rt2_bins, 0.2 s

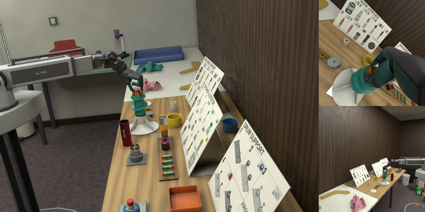R 513 483 978, 5 2 -100, 91 41 5, 10, tips 15 25 122, 15 69 123, 7 33 76, -8 29 70, -17 31 61. Base. Camera 1253 -1065 1555, -35 86 -37, 94 33 -10

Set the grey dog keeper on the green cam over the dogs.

0 127 128 136 128 128 128 225 128 128 128 128 128 128 128 128 130 128 128 129 128 128 128 128 128 128
